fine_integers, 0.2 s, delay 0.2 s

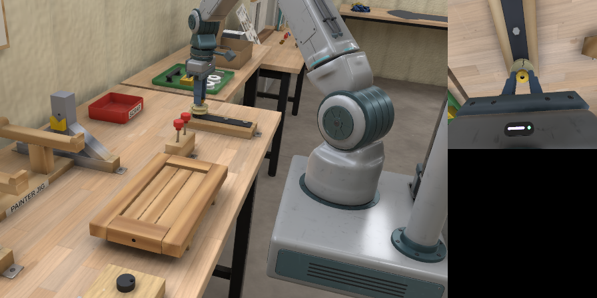R 477 -352 83, 0 0 -100, 8 100 0, 25. Base. Camera 133 819 514, 19 -88 -44, -96 -25 8
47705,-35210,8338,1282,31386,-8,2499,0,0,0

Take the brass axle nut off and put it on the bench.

47707,-35204,8331,-12309,28941,-124,0,4,-1,1
